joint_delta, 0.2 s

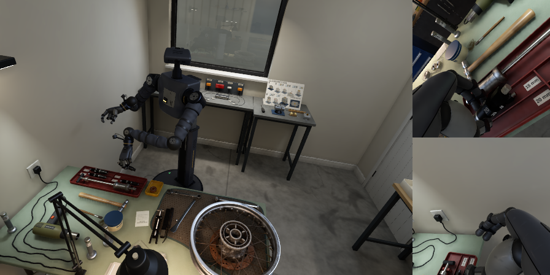R joints 12 35 -29 141 -10 -91 118, 498 -201 322, 71 41 -57, 50 -87 0, 47, tips 15 16 124, 24 77 125, 6 78 125, -10 40 66, -21 39 60. L joints 51 14 -73 87 17 -103 89, 544 76 123, -10 12 -99, -86 -52 3, 17, tips 14 -31 123, 23 -64 125, 4 -63 125, -10 -43 56, -22 -42 51. Torso joints 781. Base. Camera 1151 1164 1157, -67 -51 -54, -65 75 11

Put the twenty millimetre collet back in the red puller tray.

R500500500500500500500500t500500500i500500500r500500500l500500500 L490482483460482493505485t505463482i497520492m502516492r500500500l500500500 B500500500
